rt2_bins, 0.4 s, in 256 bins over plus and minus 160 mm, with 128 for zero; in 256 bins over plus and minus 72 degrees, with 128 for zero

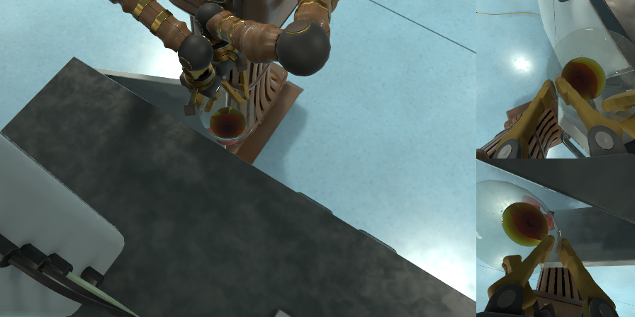R 376 142 386, -3 4 -100, 8 -100 -5, 6. L 305 207 382, 21 57 -79, 97 -19 12, 2. Camera 769 454 1271, -33 -17 -93, -54 84 4

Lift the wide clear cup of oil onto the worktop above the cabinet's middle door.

0 138 121 176 129 127 128 255 138 121 176 128 127 128 255
